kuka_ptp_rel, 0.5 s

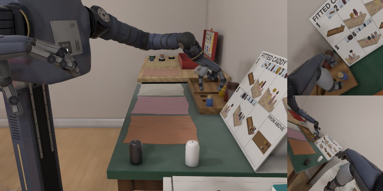R joints 87 114 -85 123 151 -50 -69, 359 -341 1032, 29 41 -87, 50 71 50, 96, tips 15 -12 123, 21 106 124, 4 106 125, -13 107 122, -28 104 102. L joints 31 69 -36 114 41 -75 60, 516 390 860, 0 0 -100, -93 -37 0, 54, tips 15 -12 124, 24 -82 125, 7 -82 125, -10 -40 66, -22 -39 59. Torso joints 637. Base. Camera 715 -664 1150, -42 86 -29, 90 43 -3

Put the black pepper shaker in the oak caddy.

L: PTP_REL {A1 0.00, A2 -0.01, A3 0.04, A4 8.45, A5 -0.36, A6 -4.83, A7 3.10}
L: GRIP(54.8)
